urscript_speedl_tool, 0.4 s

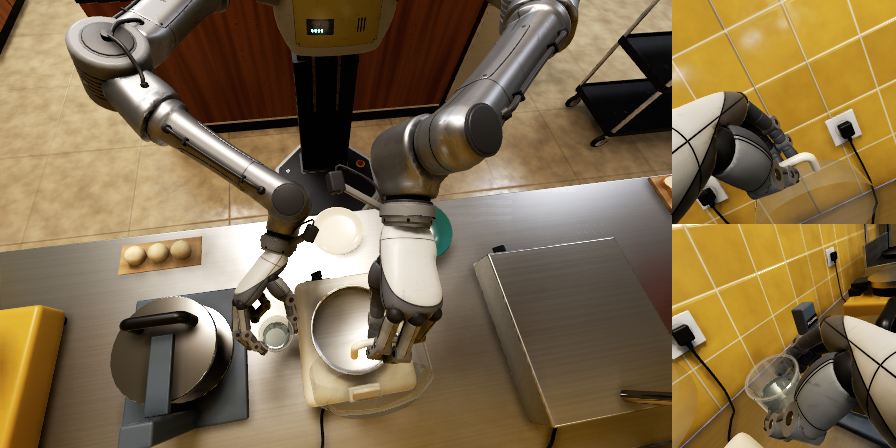R -83 584 62, 34 57 -75, -87 -12 -48, 42, tips 14 20 134, 25 78 135, 7 79 135, -11 47 60. L 69 417 42, -15 85 -51, -13 49 86, 5, tips 17 -43 134, 26 -65 135, 7 -62 136, -11 -44 66. Camera 778, 3 90 44, 100 -4 0

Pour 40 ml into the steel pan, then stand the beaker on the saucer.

speedl(in_tool([0.036, -0.135, 0.029, 0.03, -0.21, -0.64]), a=5) # right
rq_move(187) # right
set_thumb([-0.003, 0.000, 0.000]) # right
set_index([0.000, 0.003, 0.000]) # right
set_middle([0.000, 0.000, 0.000]) # right
set_ring([0.000, 0.000, 0.000]) # right
speedl(in_tool([0.000, 0.000, 0.000, 0.00, 0.00, 0.00]), a=5) # left
rq_move(255) # left
set_thumb([0.000, 0.000, 0.000]) # left
set_index([0.000, 0.000, 0.000]) # left
set_middle([0.000, 0.000, 0.000]) # left
set_ring([0.000, 0.000, 0.000]) # left
